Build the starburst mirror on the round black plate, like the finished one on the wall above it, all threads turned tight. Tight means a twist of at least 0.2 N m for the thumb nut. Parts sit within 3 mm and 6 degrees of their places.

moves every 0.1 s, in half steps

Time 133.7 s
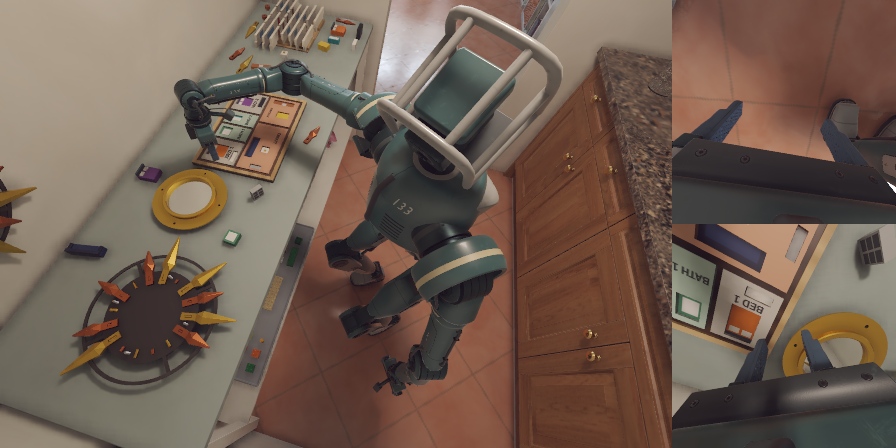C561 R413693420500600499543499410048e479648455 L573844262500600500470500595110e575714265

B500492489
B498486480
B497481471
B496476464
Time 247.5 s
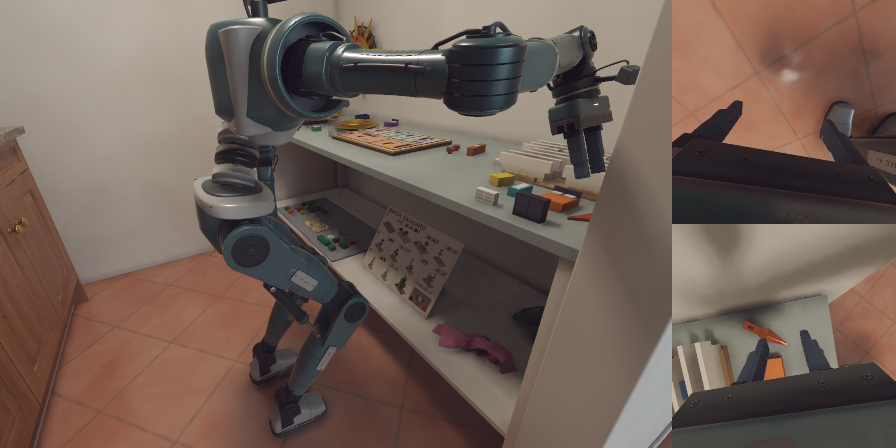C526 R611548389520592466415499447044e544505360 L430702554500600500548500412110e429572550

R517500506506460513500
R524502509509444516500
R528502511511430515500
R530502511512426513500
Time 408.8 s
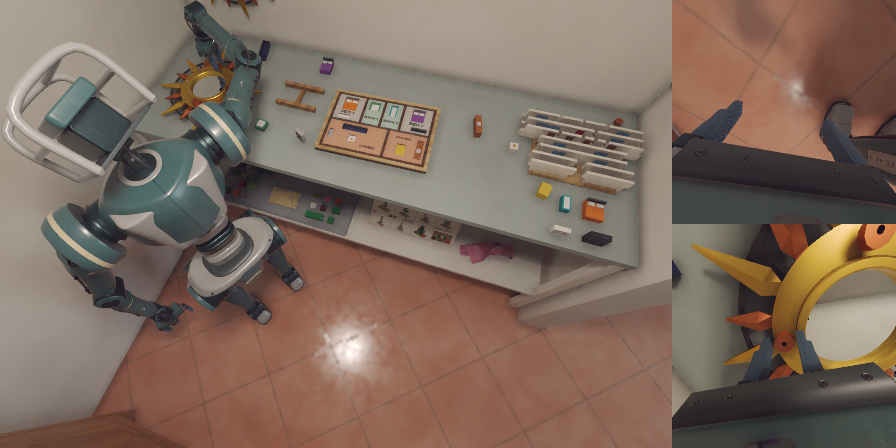C566 R370734536500600500484500401034e419690480 L302879304500600500569500572110e307749306

R500500500500386500500
R500500500500384500500
R500500500502384499500
R500498500502384499500
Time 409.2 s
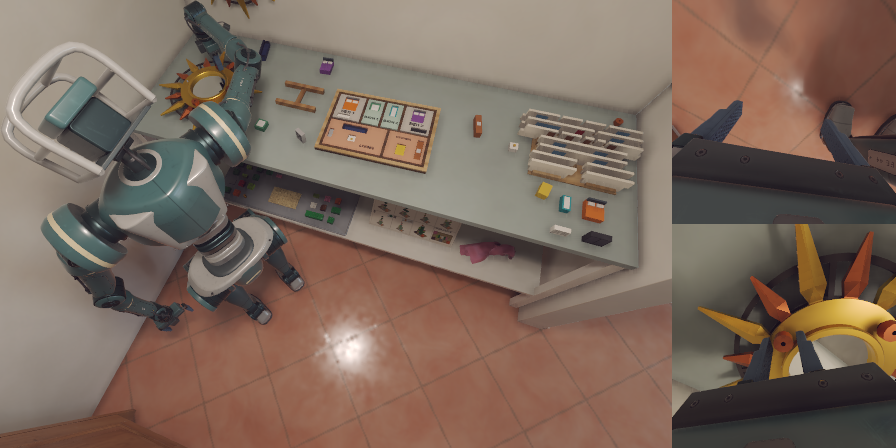C566 R370734536501600500562499421034e419688480 L302878304500600500569500572110e307749306

R500500500500384500500
R500500500500384500500
R500500500500388500500
R500500500502408499500
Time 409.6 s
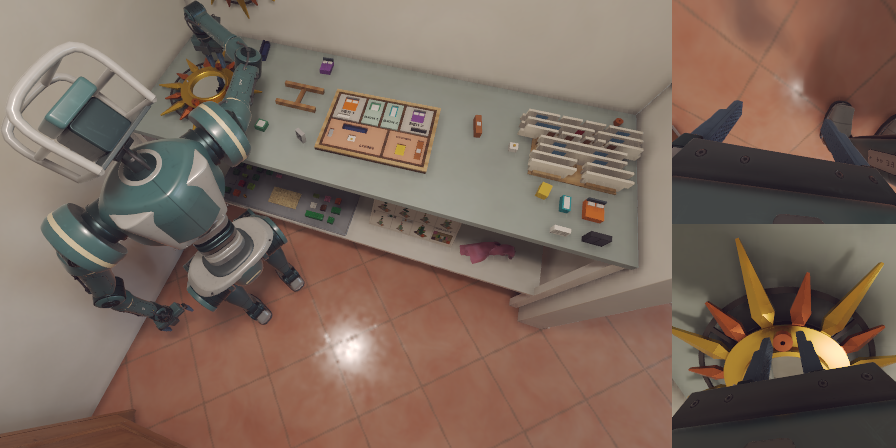C566 R370734536500600500600500492034e419687480 L302878304500600500569500572110e307749306

R500500500500432500481
R500500500500462500500
hold
hold
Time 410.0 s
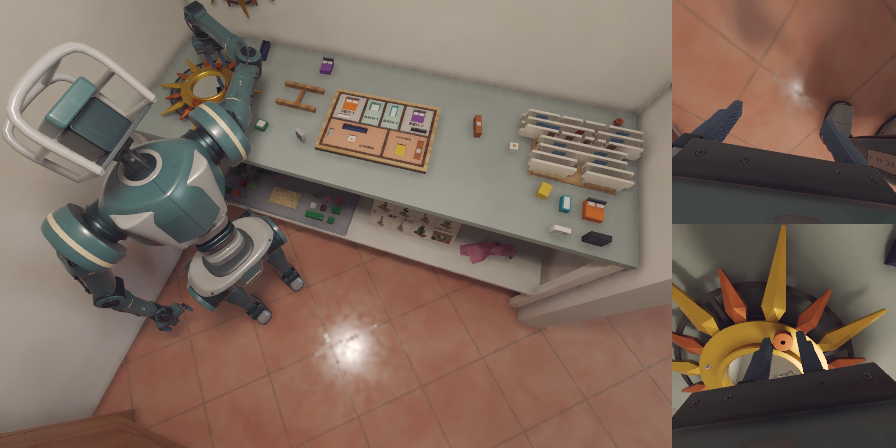C566 R370734536500600500597500524034e420687480 L302878304500600500569500572110e307749306

hold
hold
hold
hold
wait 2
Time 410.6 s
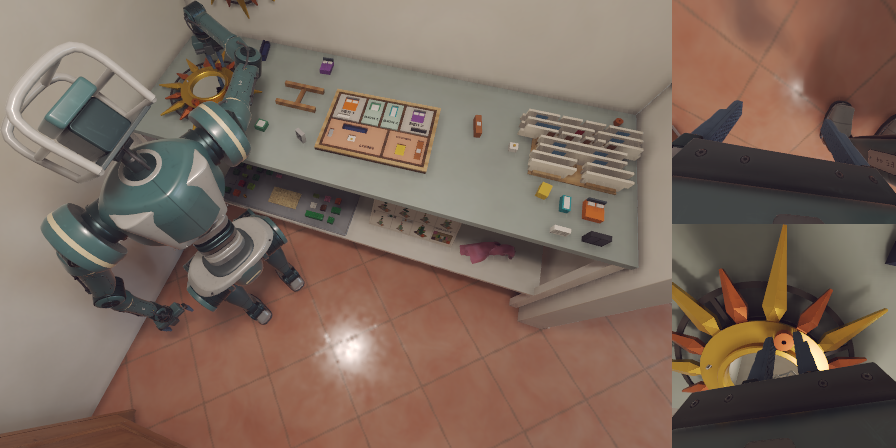C566 R370734536500600500597500524026e420687480 L302879304500600500569500572110e307749306

R503500501500524500500
R503500501500550500500e497508499
R503500501500580500500
R503500501498604501500
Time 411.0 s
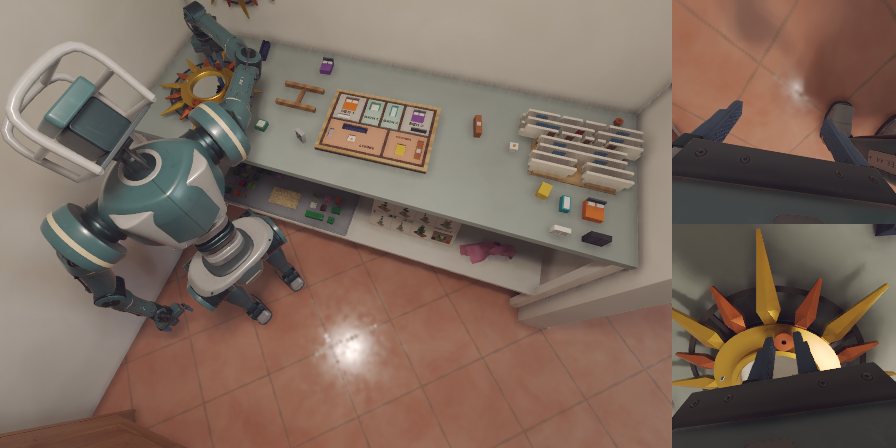C566 R370734536500600500600500493026e419688480 L302878304500600500569500572110e307749307

R503500501498616501500
R503500501498618501500
R503500501500618500500
R503500501500618500500
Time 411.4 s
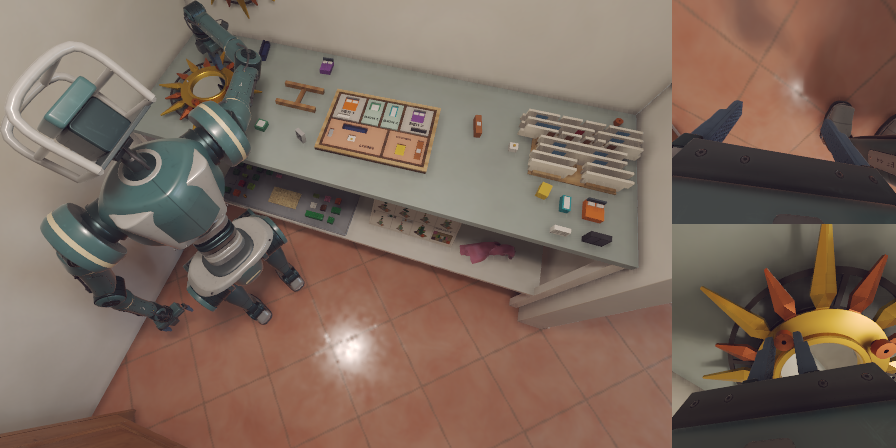C566 R370734536500600500562500422026e419689480 L302879304500600500569500572110e307749307

R503500501500618500500
R503500501498618501500
R503500501498616501500
R503500501498616501500
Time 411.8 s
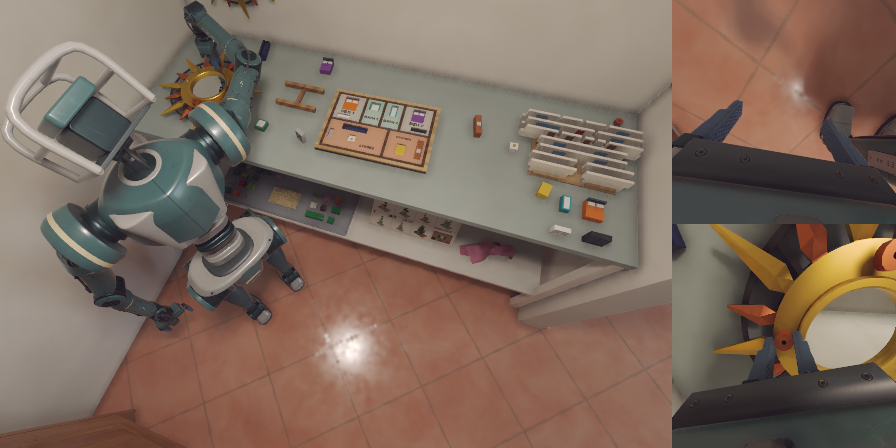C566 R369734536500600500484500401026e418690480 L302879304500600500569500572110e307749307

R504500500497618499500
R504500500497618499500
R504500500498618501500
R503500501498618501500
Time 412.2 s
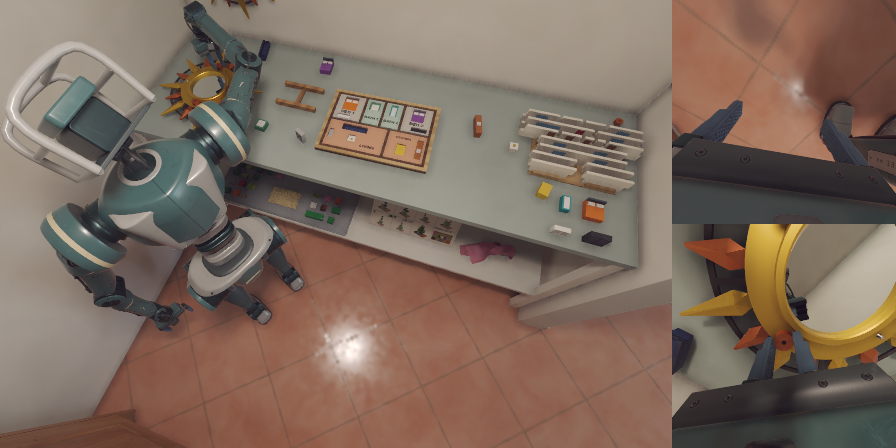C566 R370734536500600500416500445026e418691480 L302879304500600500569500572110e307749307

R503500501498618501500
R503500501498618501500e495514498
R503500501498618501500
R503500501498618501500
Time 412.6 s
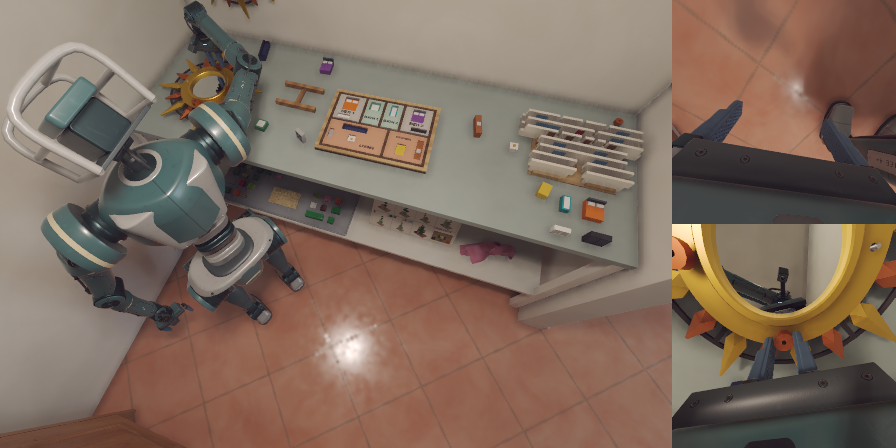C566 R370734536500600500403500526026e417693479 L302879304500600500569500572110e307749306

R503500501498616501500
R503500501498616501500
R503500501500618500500
R503500501500618500500
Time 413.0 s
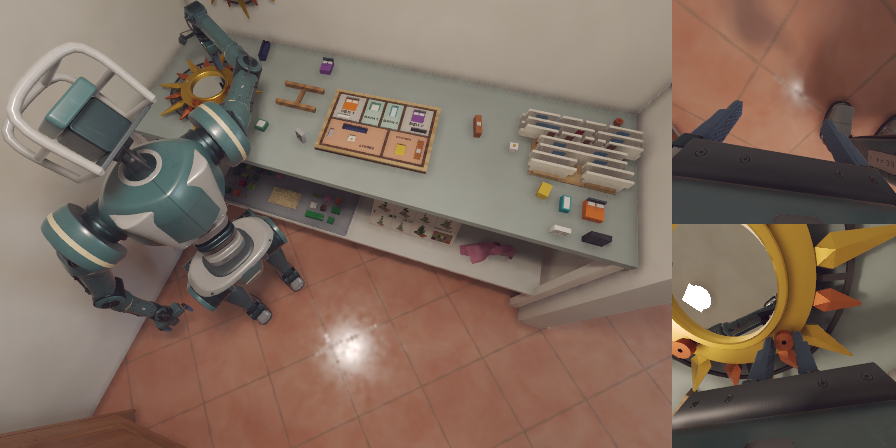C566 R370734536500600500454500589026e416695479 L302879304500600500569500572110e307749306

R503500501500616500500
R503500501500612500500
R503500501500594500500
R503500501500570500510
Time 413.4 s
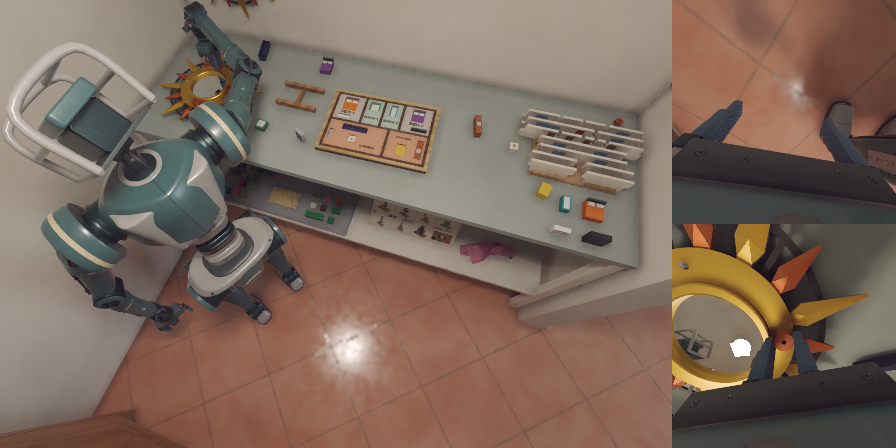C566 R370734536500600501529499596026e416696479 L302879304500600500569500572110e307749306

R503500501500538500508
hold
hold
R497500499500496500500
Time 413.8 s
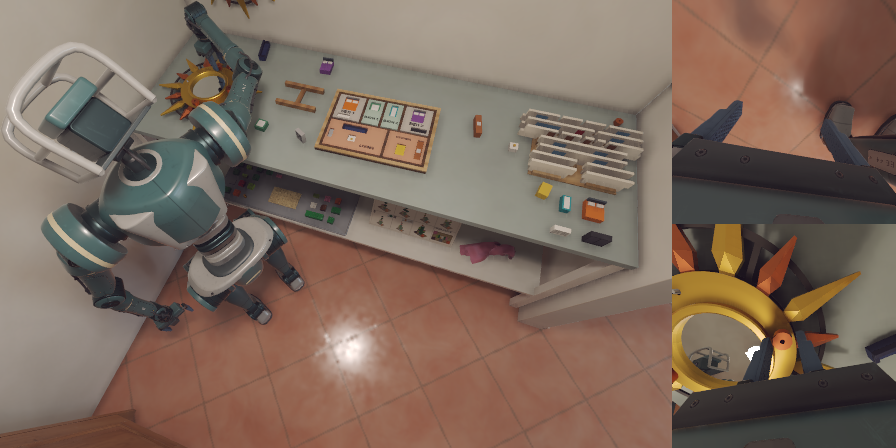C566 R370734536500600501544499590034e416697479 L302879304500600500569500572110e307749306

R500500500500478500500
R500500500500452500500
R500500500500422500500
R500500500500400500500
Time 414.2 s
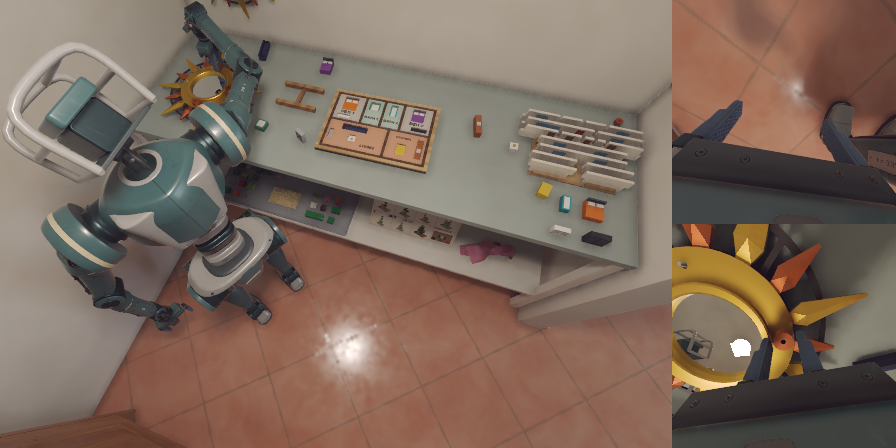C566 R370734536500600501514499599034e416696479 L302878304500600500569500572110e307749306

R500500500500388500500
R500500500502386499500
R500500500502386499500
R500500500502386499500
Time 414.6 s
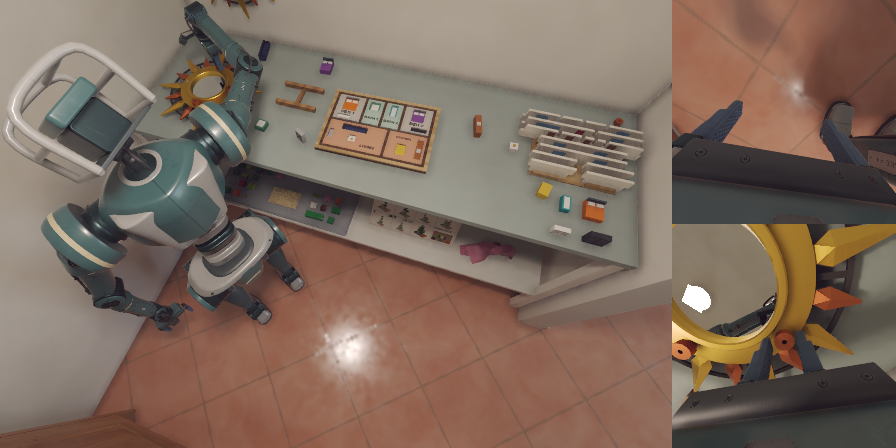C566 R370734536500600500438500578034e417694479 L302879304500600500569500572110e307749306

R500500500500386500500
R500500500502386499500
R500500500502386499500
R500500500502386499500
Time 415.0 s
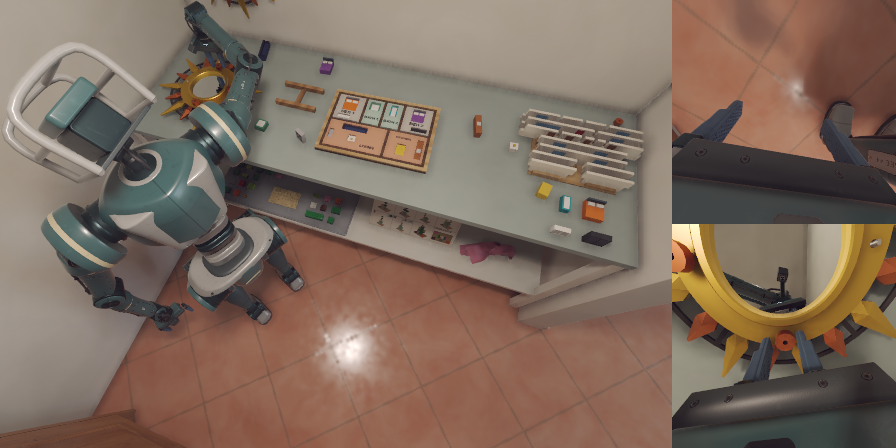C566 R370734536500600500400500508034e418692480 L302878304500600500569500572110e307749306

R500500500500386500500
R500500500500384500500
R500500500502384499500
R500500500502386499500
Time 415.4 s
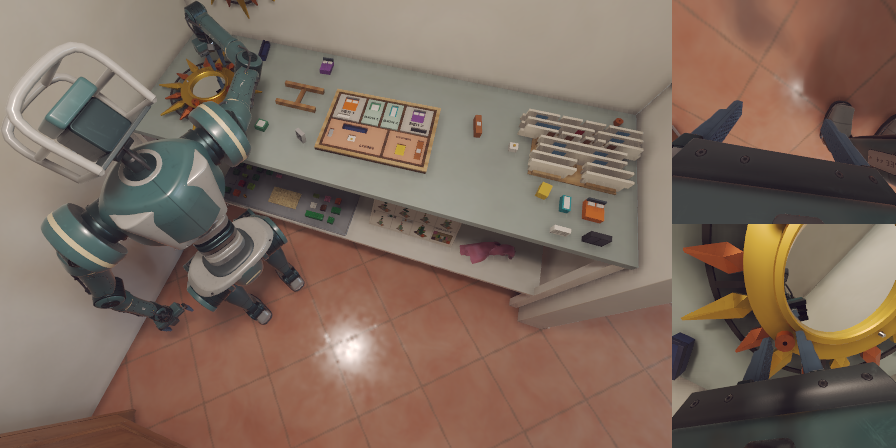C566 R370734536500600500427500431034e419691480 L302878304500600500569500572110e307749306

R500500500502386499500
R500500500500386500500
R500500500500386500500
R501500502502386499500
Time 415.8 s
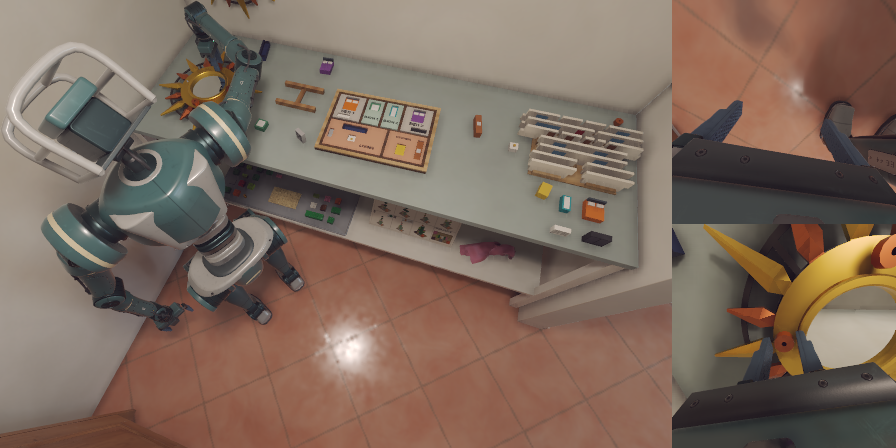C566 R370734536500600500500500400034e419689480 L302878304500600500569500572110e307749306

R500500500502386499500
R500500500500386500500
R500500500500386500500
R500500500502386499500
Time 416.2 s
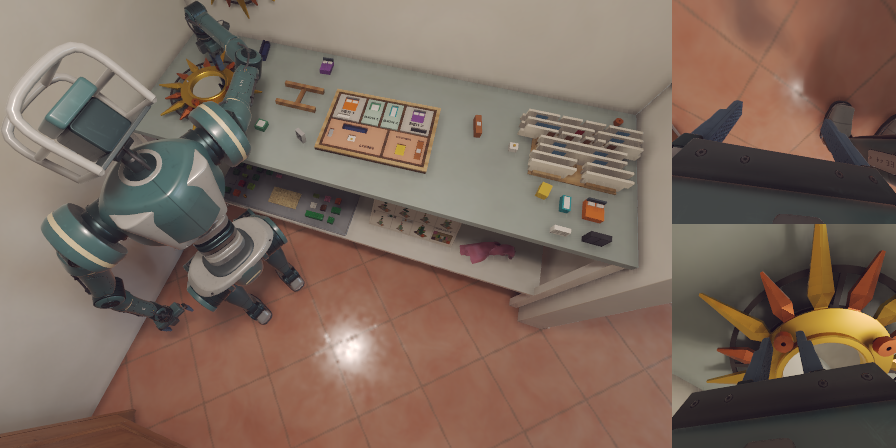C566 R370734536500600500573500432034e419688480 L302878304500600500569500572110e307749306

R500500500502384499500
R500500500500388500500
R500500500500408500500
R500500500500434500481
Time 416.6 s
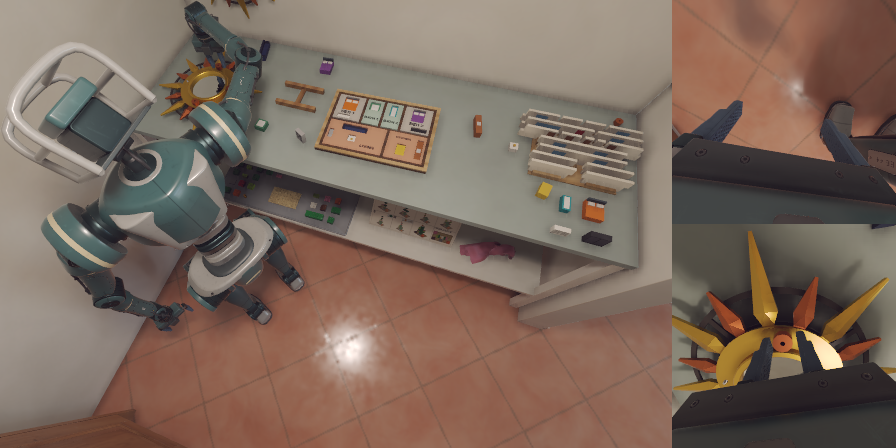C566 R370734536500600500600500502034e420687480 L302878304500600500569500572110e307749306

R500500500502464499500
hold
hold
hold
hold
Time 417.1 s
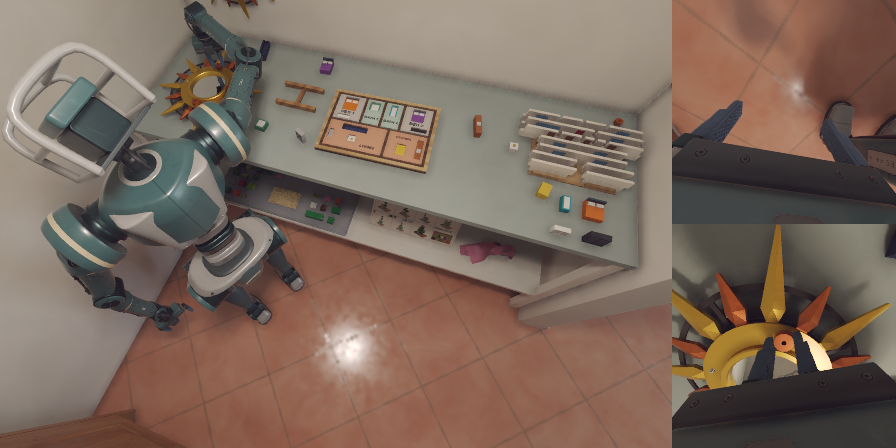C566 R370734536500600500598500518026e420687480 L302879304500600500569500572110e307749306

R503500501499524498500
R503500501499550498500
R503500501497580499500
R503500501498602501500e496510500
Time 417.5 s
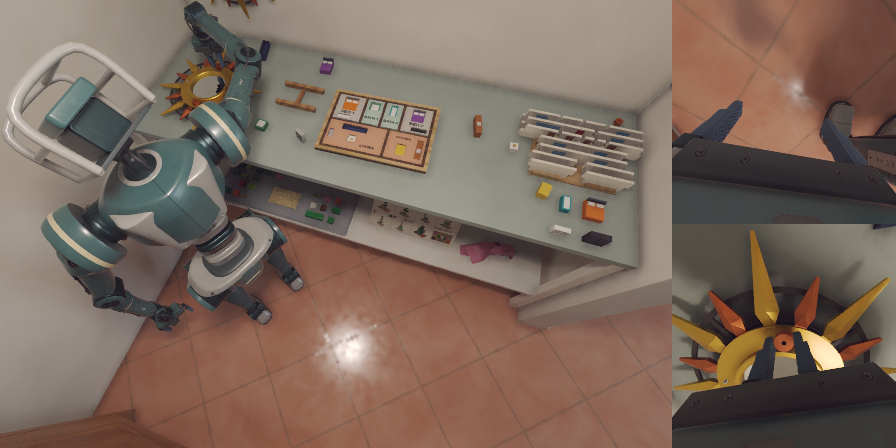C566 R370734536500600500599500487026e419687480 L302879304500600500569500572110e307749306

R503500501500614500500
R503500501500618500500
R503500501500618500500
R503500501498618501500
